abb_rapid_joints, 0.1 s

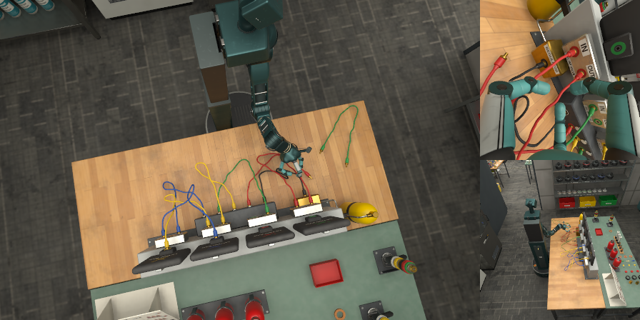R joints 91 20 118 42 -106 52, 171 -510 187, 17 -83 -53, -78 -44 44, 35, tips 0 -26 137, 22 13 136, -23 13 137. Torso joints 623. Base. Camera -122 -563 1482, 3 14 -99, 98 -22 0
MoveAbsJ [90.6,19.7,118.3,41.6,-106.1,52.5], vmax, fine, tool0;
g_MoveTo 35.2;
Set_thumb [0.0,-26.0,136.6];
Set_index [22.2,12.8,136.4];
Set_middle [-22.5,13.0,136.8];
Set_torso [623.4];
Set_base [0.0,0.0,0.0];

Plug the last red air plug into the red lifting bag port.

MoveAbsJ [83.9,19.6,117.9,40.0,-108.8,56.2], vmax, fine, tool0;
g_MoveTo 34.9;
Set_thumb [0.0,-26.3,136.5];
Set_index [22.4,13.3,136.6];
Set_middle [-22.2,13.0,136.6];
